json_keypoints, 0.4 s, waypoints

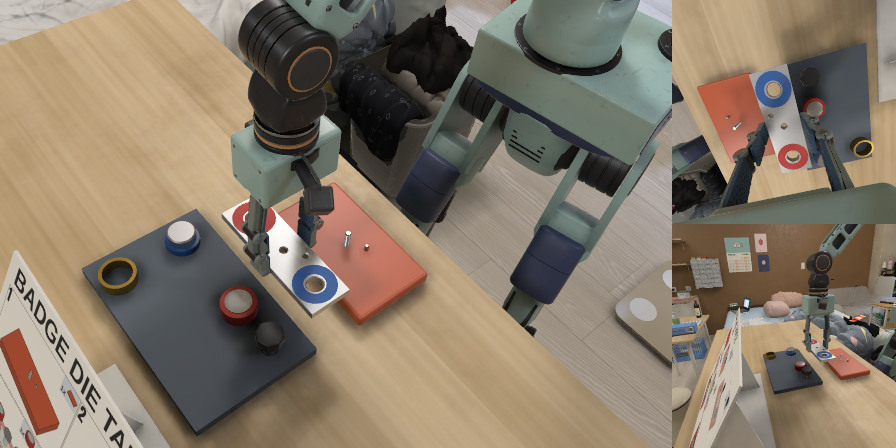R 510 -86 105, 0 1 -100, 99 -16 0, 55. Camera 863 232 751, -51 -36 -78, -65 75 8
{"arm": {"points": [509.5, -86.9, 225.3, 472.8, -79.5, 105.2, 547.3, -91.8, 105.4]}}

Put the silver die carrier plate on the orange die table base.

{"arm": {"points": [427.3, -74.0, 214.0, 394.1, -67.0, 94.3, 459.1, -76.7, 93.7]}}
